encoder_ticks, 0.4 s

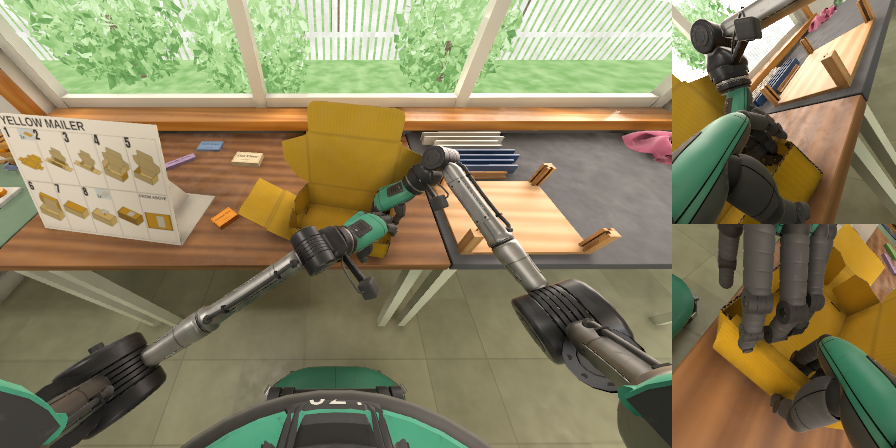R joints 40 24 -28 82 61 -90 -60, 512 -148 807, -2 -15 -99, 7 99 -15, 5, tips 16 38 123, 21 59 124, 4 58 124, -12 56 122, -28 58 109. L joints 26 23 -54 116 16 -51 17, 418 -101 848, 24 -28 -93, -62 69 -37, 73, tips 15 -3 124, 23 -94 125, 3 -87 125, -13 -91 121, -28 -93 108. Torso joints 254. Base. Head 0 45. Camera 128 -1 1300, 62 0 -79, -1 -100 0
2507,2325,1734,2985,2740,1021,1361,5,16,38,123,21,59,124,4,58,124,-12,56,122,-28,58,109,2344,2304,1432,3372,2225,1472,2239,73,15,-3,124,23,-94,125,3,-87,125,-13,-91,121,-28,-93,108,254,0,0,2048,2044,2565

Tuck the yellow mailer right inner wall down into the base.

2509,2324,1733,2983,2740,1021,1360,0,21,75,101,19,37,115,4,48,120,-12,53,120,-28,57,109,2344,2304,1427,3360,2228,1473,2234,58,15,-3,124,16,-67,123,11,-102,125,-13,-92,121,-27,-93,108,254,0,0,2048,2044,2565
